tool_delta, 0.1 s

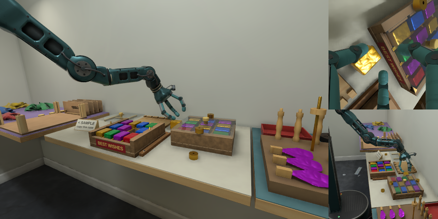R 59 179 729, 61 75 -25, 2 -33 -94, 55, tips 0 -36 153, 30 18 153, -31 18 153. Base. Camera 261, -1 21 98, 100 4 0

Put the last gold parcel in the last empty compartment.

R491495513500500500501t500501500i499500500m501500500
